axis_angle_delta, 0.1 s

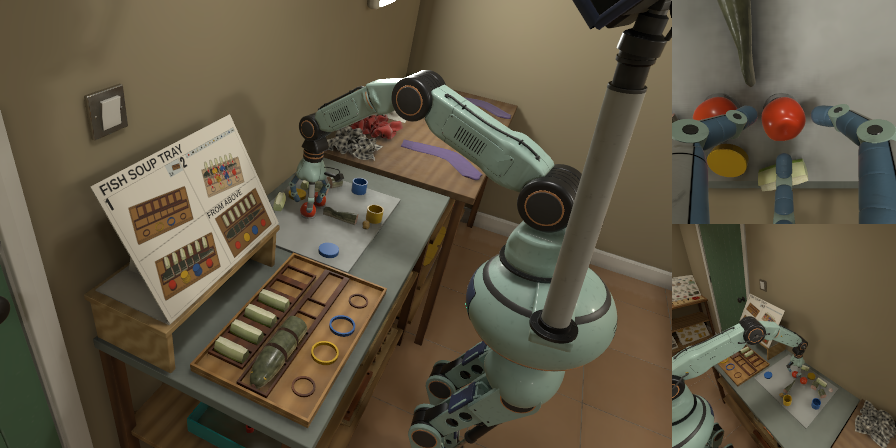R 614 -158 61, 0 0 -100, 51 86 0, 59, tips 0 -37 147, 33 19 146, -33 19 147. Base. Camera 90 1057 885, 27 -78 -56, -91 -40 11

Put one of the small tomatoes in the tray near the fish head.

position: 0.0 0.0 -1.7; rotation: -0.12 -0.98 -0.13 0.1; gripper: 5.9; thumb: 0.0 0.0 0.0; index: 0.0 0.0 0.0; middle: 0.0 0.0 0.0
